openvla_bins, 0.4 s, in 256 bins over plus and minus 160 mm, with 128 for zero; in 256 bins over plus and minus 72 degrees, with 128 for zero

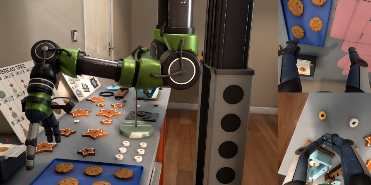R 62 6 1569, 0 97 25, -86 12 -49, 0, tips 0 -8 145, 12 8 147, -12 8 147. L -244 145 713, -1 97 25, -8 25 -97, 126, tips 0 75 145, 12 -74 147, -12 -74 147. Base. Camera 1302, 1 -97 -25

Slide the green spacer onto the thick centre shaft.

128 126 128 128 128 128 0 128 128 128 128 128 128 128 128 128 128 128 128 128 128 128 255 128 128 128 128 128 128 128 128 128 128 128 128
